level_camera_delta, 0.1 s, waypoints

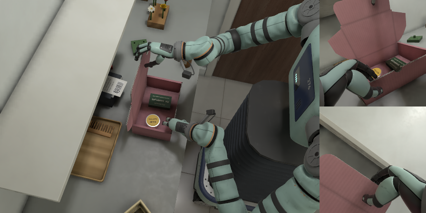R -20 712 550, -63 77 -3, -74 -60 29, 27, tips 12 20 104, 18 59 105, 3 59 106. L 103 912 421, -2 88 47, 98 10 -16, 22, tips 13 -22 105, 18 -57 106, 4 -57 105. Base. Camera 982, 5 88 47, 100 -5 0

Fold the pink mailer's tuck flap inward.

R500508500500499500501t500500500i500500500m500500500 L500506503500500500501t500501500i500500500m500500500 B500500501
